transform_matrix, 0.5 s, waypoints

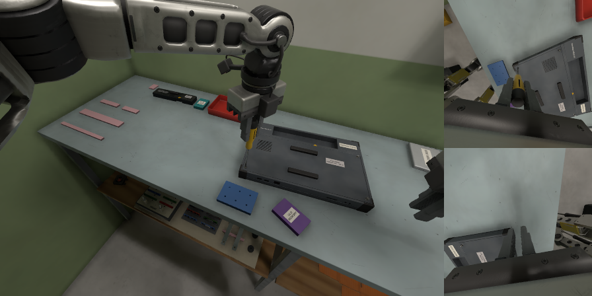R 270 -400 962, 0 0 -100, -95 31 0, 13. L 444 -78 1017, 1 1 -100, 53 -85 -1, 21. Base. Camera 120 -2 1308, 69 -2 -72, -3 -100 0
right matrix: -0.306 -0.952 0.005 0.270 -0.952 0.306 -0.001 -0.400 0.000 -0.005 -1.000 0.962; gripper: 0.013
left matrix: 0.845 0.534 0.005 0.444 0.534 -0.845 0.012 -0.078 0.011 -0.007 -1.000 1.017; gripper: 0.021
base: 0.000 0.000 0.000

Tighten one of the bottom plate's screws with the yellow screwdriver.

right matrix: -0.306 -0.952 0.004 0.270 -0.952 0.306 -0.002 -0.400 0.000 -0.005 -1.000 0.962
left matrix: 0.867 -0.497 0.021 0.444 -0.497 -0.868 -0.002 -0.080 0.019 -0.009 -1.000 1.015; gripper: 0.000
